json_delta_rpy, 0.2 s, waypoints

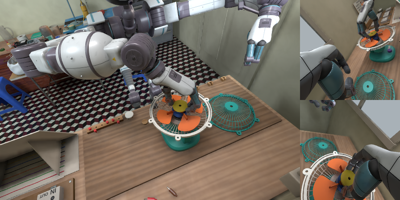R 821 0 1021, -2 2 -100, 69 73 0, 48, tips 23 23 153, 34 91 154, 9 91 154. L 781 320 1062, 12 -12 -99, -69 70 -17, 4, tips 24 -41 133, 26 -76 136, 9 -54 92. Base. Camera 1143 -180 1454, -67 14 -73, 35 93 -13

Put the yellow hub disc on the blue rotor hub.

{"right": {"position": {"x": -1.0, "y": 0.2, "z": -8.0}, "rotation": {"roll": -0.1, "pitch": 0.0, "yaw": 0.0}, "grip": 0.28, "thumb": {"thumb_x": 0.8, "thumb_y": 12.0, "thumb_z": -1.5}, "index": {"index_x": -0.6, "index_y": -5.1, "index_z": -0.9}, "middle": {"middle_x": -0.1, "middle_y": -5.7, "middle_z": -1.3}}, "left": {"position": {"x": -0.4, "y": 0.8, "z": 0.0}, "thumb": {"thumb_x": -0.1, "thumb_y": -0.1, "thumb_z": 0.1}, "index": {"index_x": 0.1, "index_y": -0.5, "index_z": -0.7}, "middle": {"middle_x": 0.0, "middle_y": 0.0, "middle_z": 0.2}}, "base": {"forward": 0.0, "left": 0.2, "turn_left": 0.0}}
